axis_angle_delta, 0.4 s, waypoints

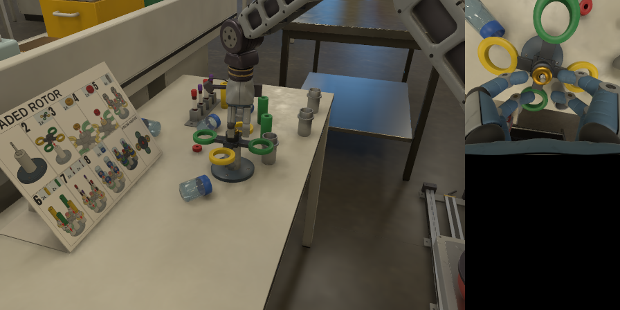R 857 -315 120, 2 -1 -100, 26 -97 1, 41, tips 18 -28 131, 18 30 131, -18 20 130, -18 -20 130. Base. Camera 595 547 601, 26 -81 -52, -95 -31 0

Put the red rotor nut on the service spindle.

position: 2.6 1.0 3.5; rotation: 0.02 0.04 1.00 12.7; gripper: 4.7; thumb: 0.0 -0.2 0.0; index: 0.0 0.3 0.1; middle: 0.0 0.7 0.0; ring: 0.0 -0.7 0.0
